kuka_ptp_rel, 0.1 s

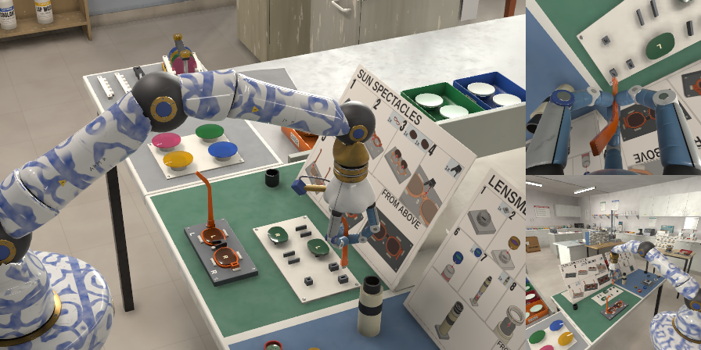R joints -2 52 -16 59 13 71 -44, 658 -55 100, 0 0 -100, 85 53 0, 2, tips 0 -9 132, 9 5 132, -7 4 132. Torso joints 542. Base. Camera 96 -1145 1033, 29 79 -54, 94 -35 -1

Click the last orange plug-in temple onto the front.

PTP_REL {A1 0.04, A2 0.03, A3 0.02, A4 -0.16, A5 0.00, A6 0.13, A7 0.01}
GRIP(18.4)
SET_index({index_x 0.0, index_y 0.0, index_z -1.0})
